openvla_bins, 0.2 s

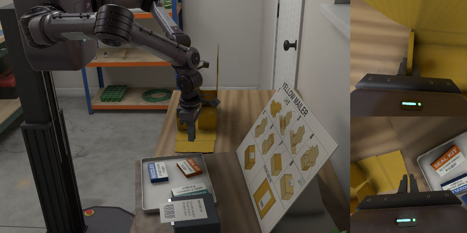R 58 71 1337, 5 88 46, -31 46 -83, 6. L 122 -68 1702, 47 81 36, -12 46 -88, 10. Base. Camera 728, -5 -90 -44

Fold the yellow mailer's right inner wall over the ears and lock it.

129 143 129 126 97 113 0 128 128 128 128 128 128 20 128 128 128
